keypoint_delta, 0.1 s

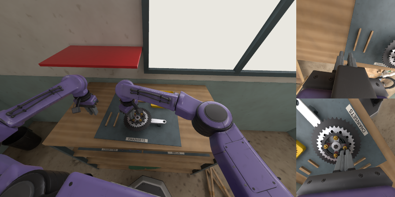R -100 492 334, 0 100 0, -57 0 -82, 4. L -320 474 347, 0 100 0, 100 0 -9, 16. Base. Head 13 46. Camera 597, 0 72 70, 100 0 0

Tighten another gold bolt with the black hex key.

R503501502499500493497500507 L500500500 B500500500 E500500
